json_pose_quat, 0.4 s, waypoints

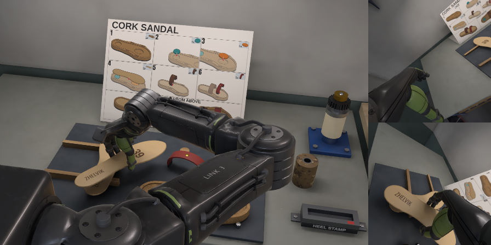R 521 -84 76, 3 -6 -100, 65 76 -3, 55, tips 15 11 124, 24 80 125, 6 82 125, -10 42 58, -21 41 53. L 409 341 268, 0 0 -100, -100 0 0, 96, tips 15 12 123, 21 -106 124, 4 -106 125, -13 -107 122, -28 -104 102. Base. Camera -274 -358 790, 80 12 -59, 16 -99 1
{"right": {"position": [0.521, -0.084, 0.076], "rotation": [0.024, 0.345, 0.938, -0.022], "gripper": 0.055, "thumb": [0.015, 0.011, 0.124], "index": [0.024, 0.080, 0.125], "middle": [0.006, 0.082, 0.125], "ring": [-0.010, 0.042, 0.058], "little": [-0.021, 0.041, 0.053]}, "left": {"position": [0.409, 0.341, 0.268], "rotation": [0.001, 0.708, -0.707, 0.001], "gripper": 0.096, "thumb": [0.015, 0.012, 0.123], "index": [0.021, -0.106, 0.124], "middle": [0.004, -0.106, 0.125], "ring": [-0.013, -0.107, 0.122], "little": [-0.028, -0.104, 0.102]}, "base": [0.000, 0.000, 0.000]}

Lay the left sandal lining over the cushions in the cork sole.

{"right": {"position": [0.502, -0.154, 0.077], "rotation": [0.031, 0.479, 0.877, -0.034], "gripper": 0.040, "thumb": [0.014, 0.017, 0.124], "index": [0.024, 0.078, 0.125], "middle": [0.006, 0.079, 0.125], "ring": [-0.010, 0.041, 0.059]}, "left": {"rotation": [0.000, 0.708, -0.707, 0.001]}, "base": [0.000, 0.000, -0.001]}
